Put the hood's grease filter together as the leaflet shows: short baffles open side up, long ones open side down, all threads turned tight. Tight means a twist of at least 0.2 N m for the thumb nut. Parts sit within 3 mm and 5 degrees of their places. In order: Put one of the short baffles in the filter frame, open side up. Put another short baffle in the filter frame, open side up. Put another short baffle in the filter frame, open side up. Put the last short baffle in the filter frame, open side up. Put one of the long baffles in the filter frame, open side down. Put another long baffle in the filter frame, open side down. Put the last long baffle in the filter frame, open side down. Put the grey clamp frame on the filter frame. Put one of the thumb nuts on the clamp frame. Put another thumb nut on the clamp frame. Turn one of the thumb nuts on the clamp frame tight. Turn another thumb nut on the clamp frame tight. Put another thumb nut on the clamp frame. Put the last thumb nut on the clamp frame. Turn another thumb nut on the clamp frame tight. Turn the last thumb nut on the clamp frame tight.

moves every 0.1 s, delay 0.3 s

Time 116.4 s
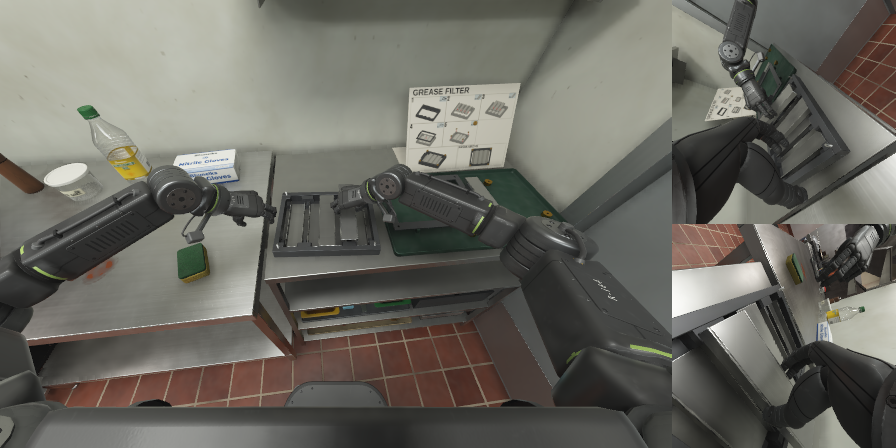C551 R509626368498590544400499497044t513511604i520568605m505568605r491535547l482535543e586580299 L450610343491594533403500475054t512494605i520428605m505428605r491466556l482467550e382574270 E500550

R500508497
R501506497499500500500
R501505497498500500500
R501505498497500500500
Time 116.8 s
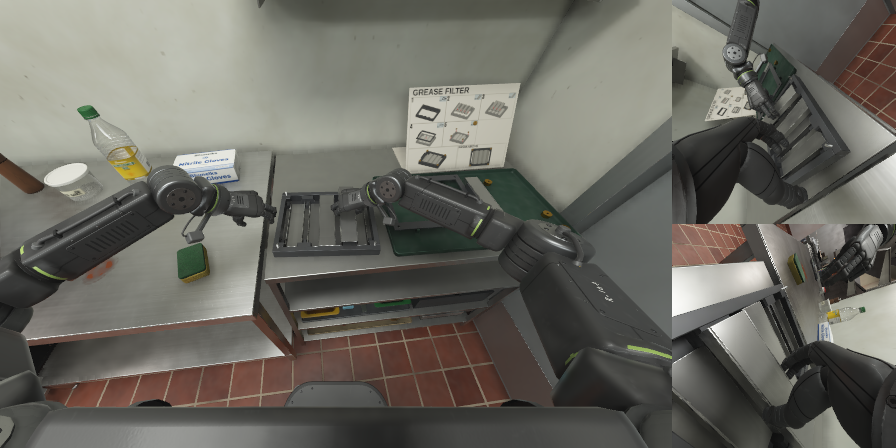C551 R509629367497590544400498497044t513511604i520568605m505568605r491535547l482535543e586581299 L450610343491594533403500475054t512494605i520428605m505428605r491466556l482467550e382574270 E500550

R500505499496500500500
R500506499496500500500
R501507500495500500500
R501507500495500500500
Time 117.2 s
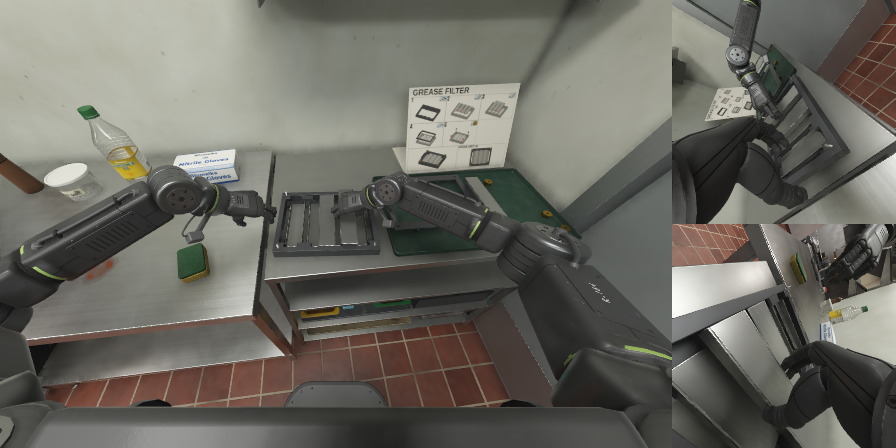C551 R509632367497591542400498496044t513511604i520568605m505568605r491535547l482535543e585582299 L450610343491594533403500475054t512494605i520428605m505428605r491466556l482467550e382574270 E500550

R501507501495500500500
R500506500t500512499i500494500m499494499
R500503500498500500500t501500500i500499500m500499500
R501501499t500499500i500501500m500501500
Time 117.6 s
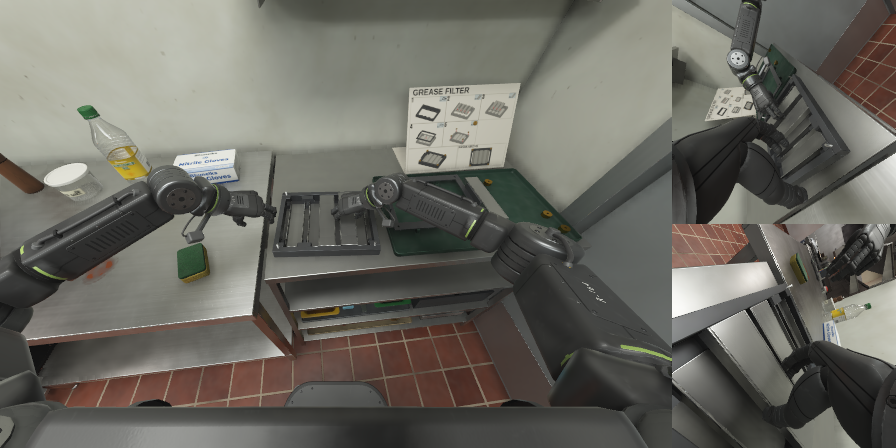C551 R509634367497593537400498497044t513511604i520568605m505568605r491535547l482535543e583583299 L450610343491594533403500475054t512494605i520428605m505428605r491466556l482467550e382574270 E500550

Rt500499500i500502500m500502500
Rt500499500i500502500m500502500
Rt500498500i500503500m500503500
Rt500497500i500503500m500503500
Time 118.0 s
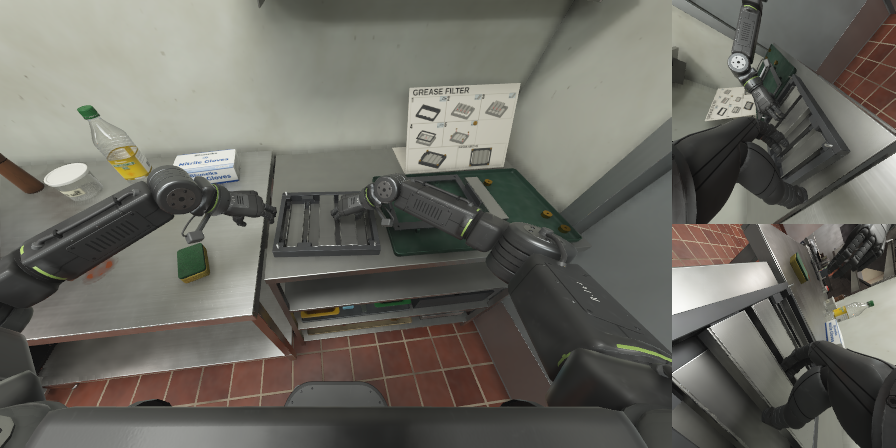C551 R509636367497594534400498497047t513508604i520569606m505569605r491535547l482535543e582583300 L450610343491594533403500475054t512494605i520428605m505428605r491466556l482467550e382574270 E500550

Ri500501500m500502500r500500501l500500501
hold
hold
Rr500500501l500500501
hold
Rr500499501
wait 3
